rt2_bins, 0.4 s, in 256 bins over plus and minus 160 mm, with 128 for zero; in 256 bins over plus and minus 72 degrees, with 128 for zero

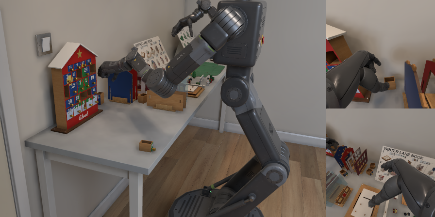R 382 -461 337, 0 50 -86, 100 0 0, 96, tips 15 -12 123, 21 106 124, 4 106 125, -13 107 122, -28 104 102. L 635 13 158, 47 -35 -81, -87 -36 -35, 37, tips 15 -11 125, 15 -83 126, 6 -43 74, -10 -40 66, -21 -39 60. Base. Camera -179 1388 587, 32 -88 -35, -94 -35 3

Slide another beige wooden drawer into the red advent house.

0 128 128 128 128 128 128 0 128 128 128 128 128 128 128 128 128 128 128 128 128 128 128 152 122 75 135 125 109 157 128 128 128 128 128 128 128 128 128 128 128 128 128 128 128 128 128 128
